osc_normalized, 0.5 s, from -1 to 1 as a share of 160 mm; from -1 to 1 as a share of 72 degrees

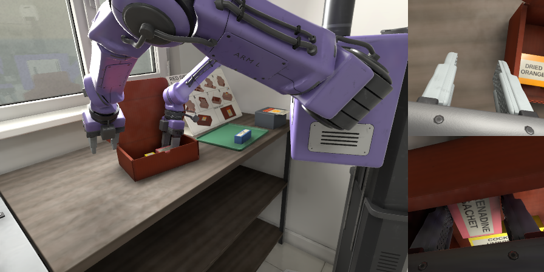R 550 -87 22, 14 20 -97, -80 60 1, 58. L 638 144 129, 45 -29 -84, -61 -79 -5, 45. Base. Camera 155 660 382, 30 -89 -35, -95 -31 -4

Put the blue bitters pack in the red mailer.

[-0.006, 0.011, 0.247, 0.000, 0.000, 0.000, -0.24, 0.000, 0.000, 0.000, 0.000, 0.000, 0.000, 0.04, 0.000, 0.000, 0.000]
